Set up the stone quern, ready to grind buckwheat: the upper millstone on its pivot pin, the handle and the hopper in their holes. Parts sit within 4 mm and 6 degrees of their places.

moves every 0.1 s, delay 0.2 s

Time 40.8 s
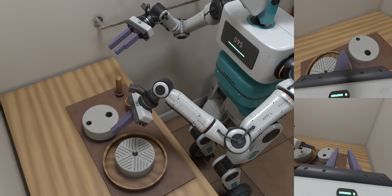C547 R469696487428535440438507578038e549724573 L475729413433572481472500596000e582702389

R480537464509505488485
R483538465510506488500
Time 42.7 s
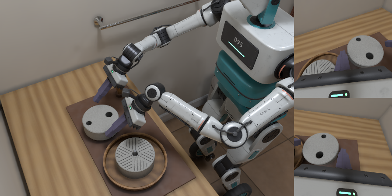C547 R453737457441576471455500589000e524710540 L470737413434572480471500596000e580698390

R501507489e496494496 L493507509e494496508
R504501487e496495494 L495502513e493491506
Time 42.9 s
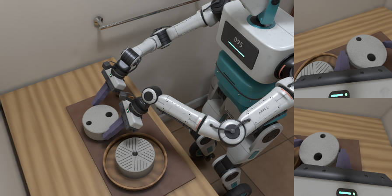C547 R451741454442576471455500589000e525711538 L467741414434572480471500596000e578698392

R508499483e498498490 L495500518e492493509
R510500478e498497489 L493500524
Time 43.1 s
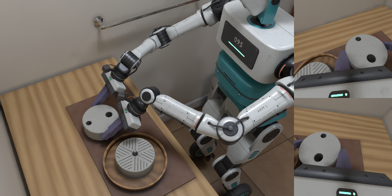C547 R451742454441576472456499590000e524709537 L467741414434572478470501595000e577696393

R511500476e498497492 L493500526
hold
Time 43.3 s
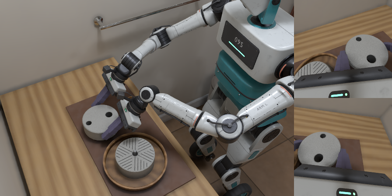C547 R451742454440576475459497591000e523709536 L466741414435572475467503594000e576695394

hold
hold
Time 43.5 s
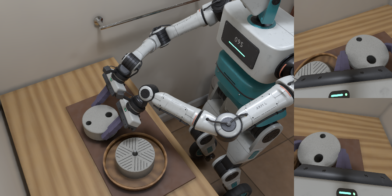C547 R451742454439576476460497591000e523708536 L466741414435572475466503594000e576695395

R511491476 L493491527
R511481476 L494481526
R514465472 L498466522
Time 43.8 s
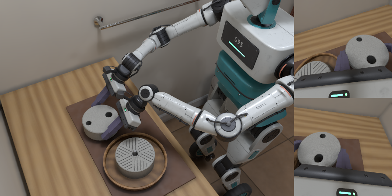C547 R451742454439576476460497591000e523708536 L466741414436572474466503594000e575695395

R519451467496493501500 L505451518503505504500
R528452458495492501500 L514451509503504504500
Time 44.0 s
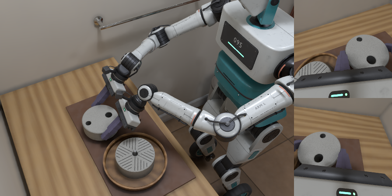C547 R451740453441577477460497591000e521706535 L466740413437574474466504594000e575693394

R535462450495491501500e493482479 L520461501503504504500
R539470445496490501500e495483476 L524468495503503504500
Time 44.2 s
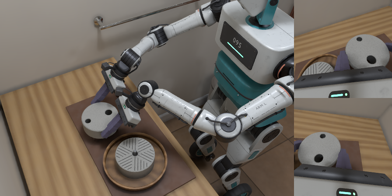C547 R453731451441577476459497591000e520703532 L469732411437573473464504593000e577690389

R540472445496490501500 L526471494503503504500
R542475445495490501500 L527473494503503504500
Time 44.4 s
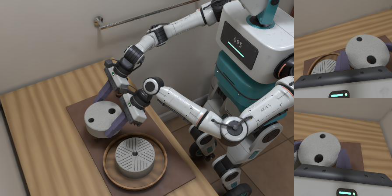C547 R457727446441577475457497590000e519700530 L474728406438573472463504593000e579690386

R542477444495489501500e500486472 L527477493503503504500
R543480444495489501500e500484472 L527480492503503503500
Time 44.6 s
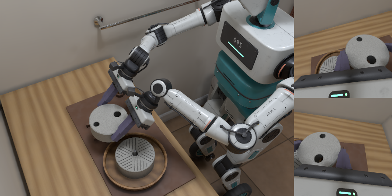C547 R464723437442577473454497589000e519697522 L482723398439573470459503591000e587689376

R544481444495490501500 L527482492502503503500
R544484446495490500500 L526485493502503504500
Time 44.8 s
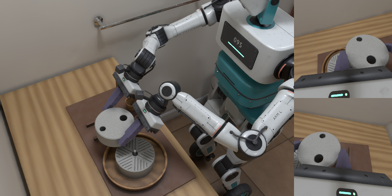C547 R469722431443577472452496588000e519695520 L488722393439573469457503590000e590689373

R542487448495491500500e506487472 L523487494503504504500
R537491455495492501500e505487477 L517490500503505504500
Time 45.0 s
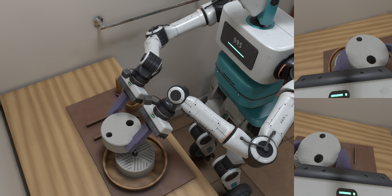C547 R475720423444577470449496586000e519693514 L495720386441574467455504589000e596689367

R531492463 L509493507
R524491473 L501493516
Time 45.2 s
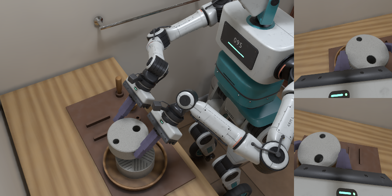C547 R482720415445577468447496585000e521690507 L504720378442574466452503588000e606689361

R519489479
hold
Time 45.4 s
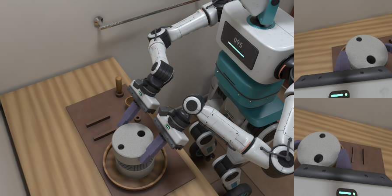C547 R485721412445577468446496584000e521690506 L506721375441573465452503588000e608689360

hold
R517492481 L493492524
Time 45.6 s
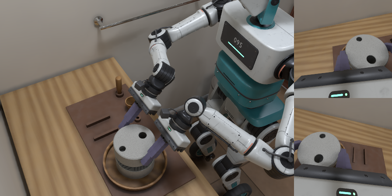C547 R485721412445577468446496584000e522690506 L507721375442573465452503588000e609689360

R518496481 L494496524502507504500
R518500482 L494500524
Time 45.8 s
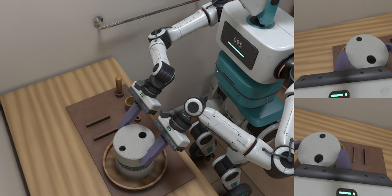C547 R485721411445577468446496584000e522690506 L507721375442573465452503588000e609689360

R517501481 L493501524
R516501481 L492502524
